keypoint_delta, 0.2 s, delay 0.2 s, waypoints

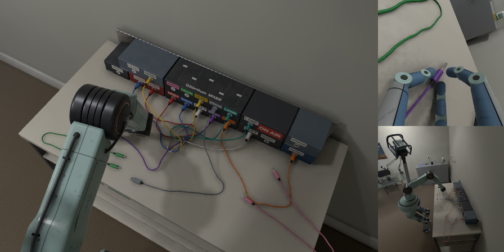R -325 1022 626, -74 57 36, 13 -41 90, 23, tips 0 -20 147, 17 10 147, -17 10 147. Base. Camera 1046, 1 86 52, 100 -2 0

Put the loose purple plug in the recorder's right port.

R499512500501495512498504491t500505500i495497500m505497500 B500500500
